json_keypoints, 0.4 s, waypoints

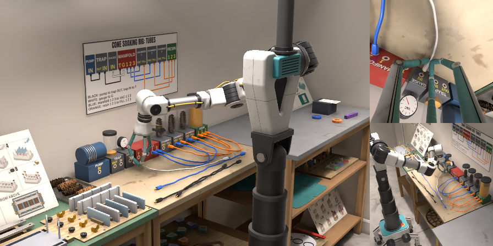R 640 28 882, 19 1 -98, -5 100 0, 0, tips 0 -13 199, 2 0 200, -3 2 196. Base. Camera -890 1451 1634, 64 -72 -26, -75 -66 0
{"arm": {"points": [617.8, 26.9, 999.5, 640.8, 18.1, 881.6, 639.7, 38.1, 881.6], "thumb": [0.0, -12.9, 198.9], "index": [2.5, 0.3, 199.7], "middle": [-2.9, 2.4, 196.5]}, "base": [0.0, 0.0, 0.000]}

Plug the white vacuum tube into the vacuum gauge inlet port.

{"arm": {"points": [628.6, 27.8, 999.5, 653.0, -4.1, 881.7, 649.4, 61.9, 881.6], "thumb": [0.0, 16.4, 186.5], "index": [-35.5, -20.6, 175.7], "middle": [26.2, -14.8, 180.2]}, "base": [-0.1, 0.0, 0.000]}
